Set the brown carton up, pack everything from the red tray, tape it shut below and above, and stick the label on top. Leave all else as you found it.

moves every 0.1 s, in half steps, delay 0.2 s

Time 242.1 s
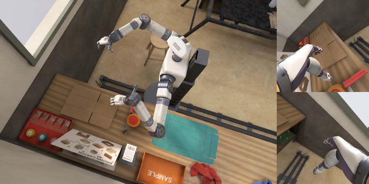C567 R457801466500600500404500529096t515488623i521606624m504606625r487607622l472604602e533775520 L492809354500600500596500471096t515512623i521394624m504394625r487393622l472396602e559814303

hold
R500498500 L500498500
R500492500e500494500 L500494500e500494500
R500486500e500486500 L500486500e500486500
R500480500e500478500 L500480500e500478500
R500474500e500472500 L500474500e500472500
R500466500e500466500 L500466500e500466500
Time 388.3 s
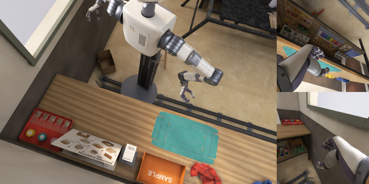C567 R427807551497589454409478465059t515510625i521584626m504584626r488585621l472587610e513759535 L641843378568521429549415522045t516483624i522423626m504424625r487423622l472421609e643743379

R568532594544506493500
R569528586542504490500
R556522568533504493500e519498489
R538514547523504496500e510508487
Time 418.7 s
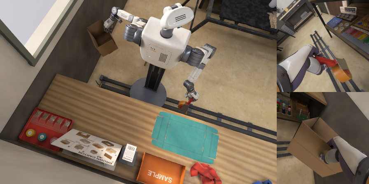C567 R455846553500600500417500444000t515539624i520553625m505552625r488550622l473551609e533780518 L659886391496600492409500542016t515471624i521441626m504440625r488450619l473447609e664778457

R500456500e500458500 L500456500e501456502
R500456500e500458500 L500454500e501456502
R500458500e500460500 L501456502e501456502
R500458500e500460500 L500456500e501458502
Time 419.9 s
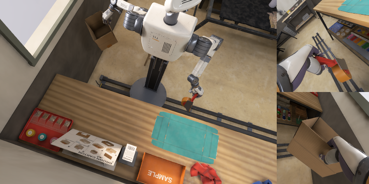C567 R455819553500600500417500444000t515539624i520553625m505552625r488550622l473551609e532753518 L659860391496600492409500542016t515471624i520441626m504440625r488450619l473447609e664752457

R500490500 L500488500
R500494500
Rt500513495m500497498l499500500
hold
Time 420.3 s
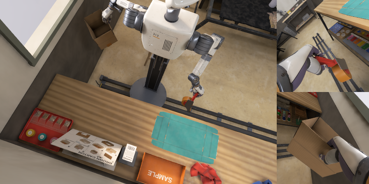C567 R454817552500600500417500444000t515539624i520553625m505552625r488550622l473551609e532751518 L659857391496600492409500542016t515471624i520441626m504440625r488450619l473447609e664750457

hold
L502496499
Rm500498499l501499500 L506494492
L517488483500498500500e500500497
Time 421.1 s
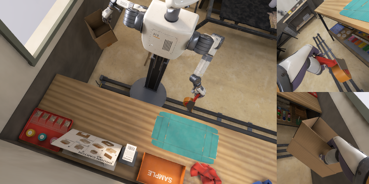C567 R455817553500600500417500444000t515538624i520553625m504552624r488550622l473551609e532751518 L663855386497600492409500541016t515471624i520441626m504440625r488450619l473447609e664750456

L561450442502496499500e496506498
L565440441e492510497
L567432443502498499500e487514498
L567420443502500499500e483520496
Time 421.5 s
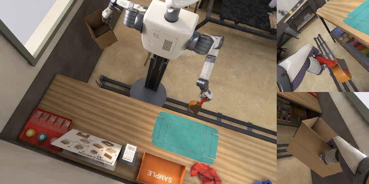C567 R455817552500600500417500444000t515538624i520553625m504552624r488550622l473551609e532751518 L676846374497600494408500538016t515471624i520441626m504440625r488450619l473447609e664751455

L566412448502504499500e479524494
L561406455502508499500e478526493
L555402463502512499500e478526490
L550398470502516499500e481526484
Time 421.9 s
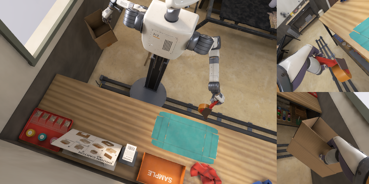C567 R455817552500600500417500444000t515538624i520553625m504552624r488550622l473551609e532751518 L690829363498600495408500539016t515471624i520441626m504440625r488450619l473447609e660756454

L543398479503520497500e486524483
L535400486503524497500e490520482
L530404492502526499500e494516481
L526410499502526499500e499512480
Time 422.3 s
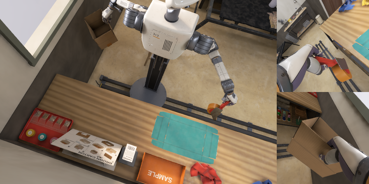C567 R455817552500600500417500444000t515538624i520553625m504552624r488550622l473551609e532751518 L701807357499600498414500551016t515471624i520441626m504440625r488450619l473447609e656761451

L520418504502524499500e503510482
L515428505502522499500m501509497e507506483
Rl501498499 L511440506502520499500e508502485
L508452506502516499500e506500489
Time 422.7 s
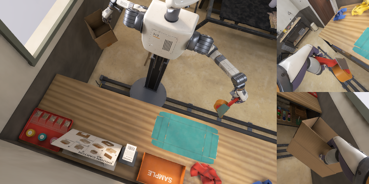C567 R455817552500600500417500444000t515538624i520553625m504552624r488550622l473551609e532751518 L706789357499600499425500566016t515471624i520441626m504440625r488450619l473447609e657763447

L505468506500512500500e506500492
L503480503e505500496
Le503500497
hold
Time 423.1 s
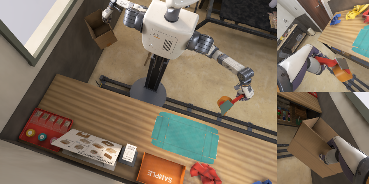C567 R455817552500600500417500444000t515538624i520553625m504552624r488550622l473550609e532751518 L707781359500600500432500574016t515471624i520441626m505440626r488450619l473447609e658763446

L498498501501500502500
hold
R497500497 L495496497500502500500
R490504479497496500500 L480496483500510500500
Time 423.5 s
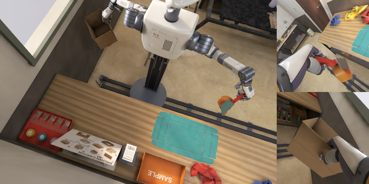C567 R455817552500600500417500444000t515538624i520553625m504552624r488550622l473550609e532751518 L707780359500600500432500574016t515471624i520441626m505440626r488450619l473447609e658763445

R480508459492490499500 L460494466500520500500
R468510432486482499500t501514495l499500500 L435492443501530502500
R460512413485478497500 L416490427500538503500
R458510402485478497500 L408490421498544501500
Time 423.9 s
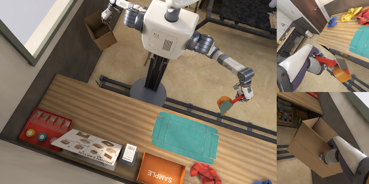C567 R452818546501600496420498440000t515538624i520553625m504552624r488549622l473550609e530753517 L702780354500600500440500580016t514471624i520441626m505440626r488450619l473447609e660763443

R460504405485478497500l501499500 L406492425500544500500
R465502404485478497500 L403492433501542502500
R465496404486478499500 L399494441500542503500
R465490404487476498500 L395496448498540501500
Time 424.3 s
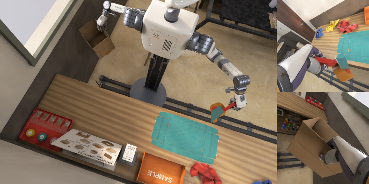C567 R444820525505599486431493428000t515538624i520553625m504552624r488549622l472550609e524757515 L682778337501600501469500595016t514471624i520441626m505440626r488450619l473447609e666763433

R467486404490476498500 L393496452498540501500
R468480401490478498500l499500500 L390496452500542503500
R470474401490478498500 L390496452500542503500
R472468403493478498500 L389498461500540503500
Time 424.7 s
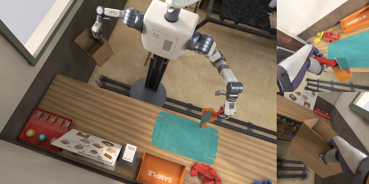C567 R437817504510597479445488417000t516538624i520553625m504552624r488549622l473549609e518760513 L659778325500600500499500600016t514471624i520441626m505440626r488450619l473447609e670763422

R475466403496478498500 L386500469501540502500
R476462405499480498500 L383498477500540500500
R477458406502482499500 L384498481498540501500
R478454408503484500500 L382498483500540503500
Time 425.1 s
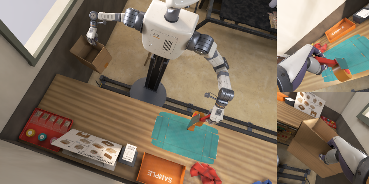C567 R432810482515596478459486410000t515538624i520553625m504552624r488549622l472550609e510761513 L635779317501600501529499596016t514471624i520441626m505440626r488450619l473447609e672762407

R483450407506486500500 L381498484500540503500
R486450407508488501500 L382498486500540503500e472504416
R489450404511490501500 L382500488501540502500t508461482e458510417
R491450404513494502500 L378500497501538502500e449514422
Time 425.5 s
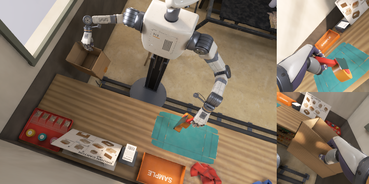C567 R428801462518597485470491405000t515538624i520553625m504552624r488549622l472550609e500761512 L610779313500600500556500583016t514471624i520441626m505440626r488450619l473447609e670761390

R495454402514498504500 L378500505500538503500e441516432
R499462401514502504500 L380498511500538503500e432518437
R505468398515504505500e437506470 L379498512500538503500e422518438
R511478396514506507500e440510462 L380500511501536502500e417516440
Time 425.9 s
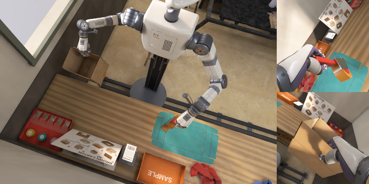C567 R427791441516599496474501404000t515538624i520553625m504552624r488549622l472550609e487761509 L584780313500600500577500563016t516471624i520441626m505441626r488450619l473447609e657764375

R516486393512508508500 L380500511501536502500
R523496395509508508500 L383498514501536502500
R527504400505508509500 L388500517500534503500
R534510402502506509500 L392500525500534503500
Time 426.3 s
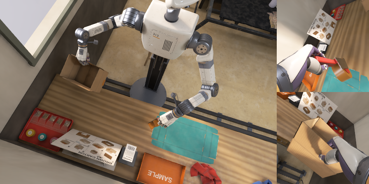C567 R429787419511599507469510406000t515538624i520553625m504552624r488549622l472550609e474763500 L558780315500600500592499540016t516471624i520441626m505441626r488450619l473447609e639767363

R540514405502504509500 L397500531501532502500
R545516408499504508500t500513496i500488495m500499500l501500500 L400500531500530500500
R549518407497502508500e502534432 L400502531500532500500
R553520412494502505500e515538434 L401502530500532503500e412492486
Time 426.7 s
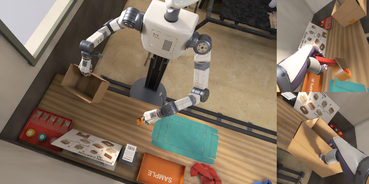C567 R437790398505599510464511407000t515538624i520553625m504552624r488549622l471550609e468767487 L535781320500600501599500516016t516471624i520441626m505441626r488450619l473447609e622766356

R559522415491500505500 L404500530500530503500e416488488
R563522420490500503500 L427498523501522502500e443480480
R562518425490500503500t500514495i499489495m500498499 L455498515500514500500e471474475
R551512440491500502500 L482498507500508500500t505461482e490484485
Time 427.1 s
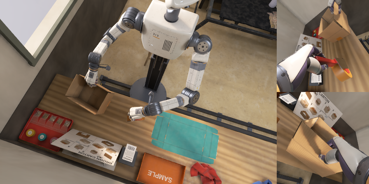C567 R449795379501600506463506407000t516538624i521553625m504552625r488550622l472551609e472775473 L514782326499600500600501493016t516471624i520441626m505441626r488450619l473447609e605763352

R537508460493498501500 Le498494494
R518504482
R505500496
R500498503498500501500
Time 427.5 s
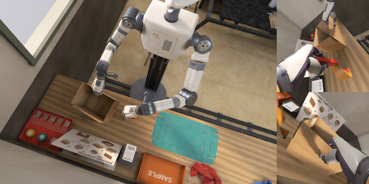C567 R459797367500600501464501407000t516538624i522553625m504552625r488550622l472551609e476778466 L510782327500600500599500488016t516471624i520441626m505441626r488450619l473447609e604761350

R500500503
hold
hold
L501498502502500499500
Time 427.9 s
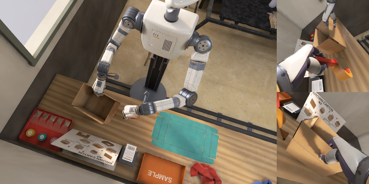C567 R458798367500600500464500407000t516538624i522553625m504552625r488550622l472551609e477778466 L510782327499600500599501488016t516471624i520441626m505441626r488450619l473447609e604762350

R500498503
L500496503
hold
hold
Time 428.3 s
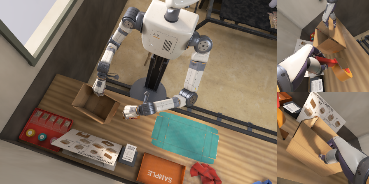C567 R459798367500600500464500407000t516538624i522553625m504552625r488550622l472551609e477778467 L510782327500600501599500488016t516471624i520441626m505441626r488450619l473447609e604761350

R500500500 L501496502499500498500
R500508500 L501500507490500501500
R501520502 L503504516479500503500
R501534502 L505510527464500504500
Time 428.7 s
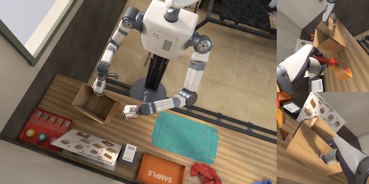C567 R458798367500600500464500407000t516538624i522553625m504552625r488550622l472551609e477778467 L510782327500600499599500488016t516471624i520441626m505441626r488450619l473447609e605762350

R501544502 L506516537454500505500
R501546502 L506518540453500506500
R501544502 L506520540453500506500
R500536500 L506530540456500507500
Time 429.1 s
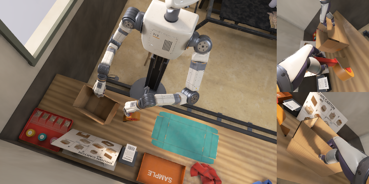C567 R459806367500600500464500407000t516538624i522553625m504552625r488550622l472551609e479779469 L511785332497596472599500488016t516471624i520441626m505441626r488450619l473447609e612767356

R501528502 L505540543461500504500
R501524502 L508548549467500505500
R500524503 L507552554470500505500t504461483
R498524501 L507552557476500502500
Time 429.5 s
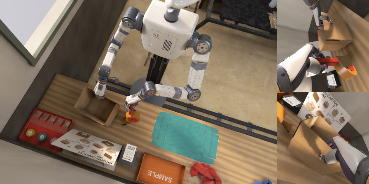C567 R459813367500600500464500407000t516538624i522553625m504552625r488550622l472550609e481779470 L511792340493583444599500488016t516471624i520441626m505441626r488450619l473447609e618774366

R500524500 L507548554480500501500
R500524500 L506556547487500500500
R500520497 L507562542494500500500t503459481m500506497
R500514497 L506564537
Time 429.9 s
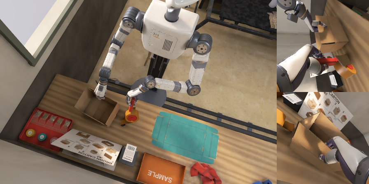C567 R459819368500600500464500407000t516538624i522552625m504552625r488550622l472550609e483780471 L513802352491572431599501488016t517473625i520441626m505443625r488450619l473447609e622780379

Rt499510496i499493497m500499499 L506566534t500459481m500504499
R500502500t500504499i499498499r500499500 L505568530
Rt500499500i500501500m500501500r500501500l500501500 L504570529
Rt500497500i500503500m500503500r500504500l500504500 L503570521
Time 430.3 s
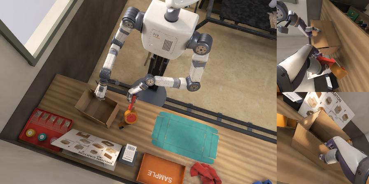C567 R459821367500600500464500407000t516538624i522552625m504552624r488550622l472550609e483780471 L514816360490571430599501488016t519472625i519441626m505443625r488450619l473447609e624782388

Rt500495500i501505500m500506500r500504499l499505500 L503572519t499460482i500531484m500507497
Rt500483500i500519500m500514500r500517500l499522500 L503570516
Rt500479500i500520500m500518501r500523501l500526500 L502568514
Rt499485500i499518500m500516501r500519500 L502562511
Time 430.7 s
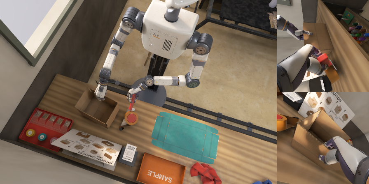C567 R459821367500600500464500407007t516534624i522556625m504556624r488553621l472554609e483780471 L514831365490571430599501488016t517472625i520441626m504441625r488450619l473447609e624784395

Rm500512501r500511500l501511499 L502552509e488504510
Rm500507500r500506499 L500540506e487502506
L500534503e488502505
Rr500502500 L501522502
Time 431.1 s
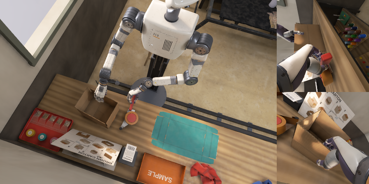C567 R459821367500600500464500407044t515517624i521577625m504575625r487575622l472579609e483780471 L515844367491571430599501488017t516472625i520441626m504440625r488450619l473447609e622785399

L501512502t501470489i499523489m500507497
Lt500489497i500508497m500503499
L500502500t501501500i500498500m500499500r500499500l500499500
Lt501503500i499496500m500497500r500496500l500496500
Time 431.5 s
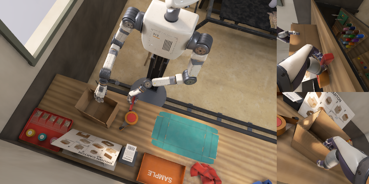C567 R459821367500600500464500407046t515516624i521577625m504577625r487578622l472580609e483780471 L515848368491571430599501488017t514472625i521442626m504440625r488450619l473447609e621785400

Lt501504500i499494500m500495500r500495500l500494500
Lt500513499i499482499m500485499r500478502l499480501
Lt500511500i500485500r500480503l499481501
Lt500506500m500490500r500484502
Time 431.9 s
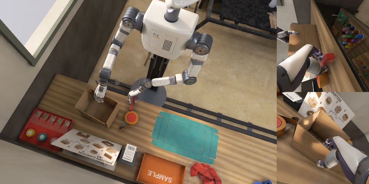C567 R459821367500600500464500407046t515516624i521577625m504577625r487578622l472580609e483780471 L515848367491571430599500488025t515476625i520437626m504436625r488446619l473442609e620785399

Li501498500r500491501l500491499
Lt500498500
R500498500 L500498500
R500486500 L500490500
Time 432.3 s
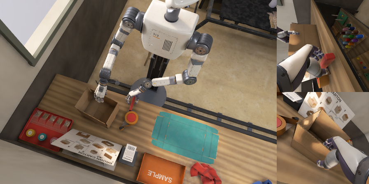C567 R459821367500600500464500407046t515516624i521577625m504577625r487578622l472580609e483780471 L515848368491571430599500488046t515484625i521424625m504423625r488425621l472423610e620785399

R500468500 L500478500t500499500
R500446500 L500462500
R500428500 L500450500
R500418500 L500456500
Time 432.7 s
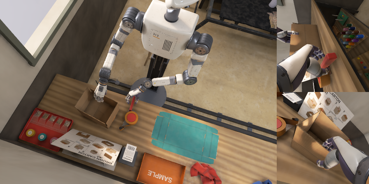C567 R459817367500600500464500407046t515516624i521577625m504577625r487578622l472580609e481779470 L515845368491571430599500488045t515483625i521424625m504423625r488423622l472421609e622785398

R500422500 L500470500
R500440500
R497458500 L499494498
R500480500
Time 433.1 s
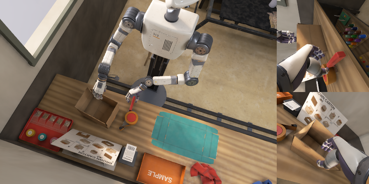C567 R459800367499600499464499407046t515516624i521577625m504577625r487578622l472580609e477778467 L515836368491571430599500488045t515483625i521424625m504423625r488423622l472421609e623784397

R500494500 L500500500
hold
hold
hold
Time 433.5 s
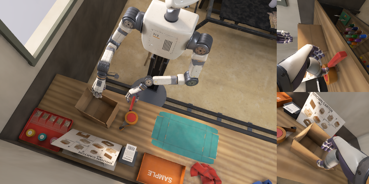C567 R459796367500600500464500407046t515516624i521577625m504577625r487578622l472580609e476778466 L515836368491571430599500488045t515483625i521424625m504423625r488423622l472421609e623784397

hold
R499500498 L499500498
hold
L499500498
R500502500
hold
R500500500
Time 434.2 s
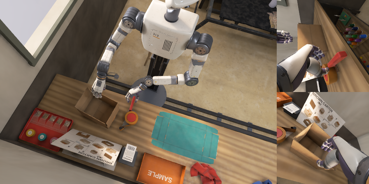C567 R458796367500600500464500407046t515516624i521577625m504577625r487578622l472580609e476778466 L515836367491571430599500488045t515483625i521424625m504423625r488423622l472421609e623784397

R487498498504500499500 L501492502
R464498494510498499500 L505476503
R431500491513496500500 L513456502500498497500
R399502487513494497500 L517436498502496493500
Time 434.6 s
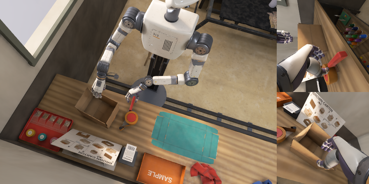C567 R457796367500600502464502407046t515516624i521577625m504577625r487578622l472580609e473777464 L515835368491571430599500488045t515483625i521424625m504423625r488423622l472421609e624784396

R382504486508492493500 L521430482508492482500e497494466
R377504489498492494500 L525436455518486466500
R379508491490494498500 L531442431529484457500
R377514492487498503500e473480487 L539440416539484456500
